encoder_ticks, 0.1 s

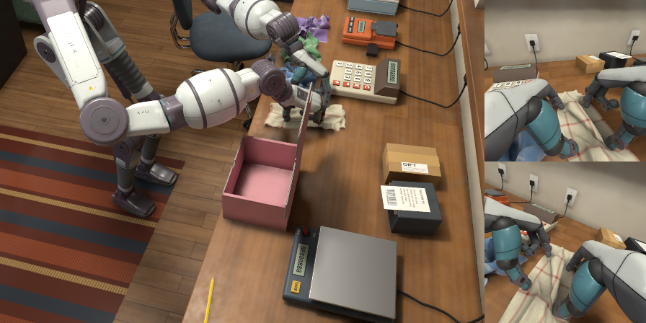R joints 65 31 -58 96 38 -56 42, 746 -1 776, -6 24 -97, 96 29 1, 53, tips 21 8 153, 21 107 155, 9 55 93. L joints 42 27 -32 105 19 -61 63, 737 82 778, 13 -48 -87, -97 -26 0, 53, tips 21 -8 153, 21 -108 154, 9 -54 93. Torso joints 475. Base. Camera 1005 -1024 1743, -28 60 -75, 91 42 0
2783,2405,1386,3138,2480,1409,2527,53,21,8,153,21,107,155,9,55,93,2525,2359,1686,3238,2265,1358,2765,53,21,-8,153,21,-108,154,9,-54,93,475,0,0,2048

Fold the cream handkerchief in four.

2781,2403,1385,3135,2477,1412,2527,53,21,8,153,22,108,155,9,54,93,2525,2357,1685,3234,2263,1361,2765,53,21,-7,153,21,-108,154,9,-54,93,475,0,0,2048
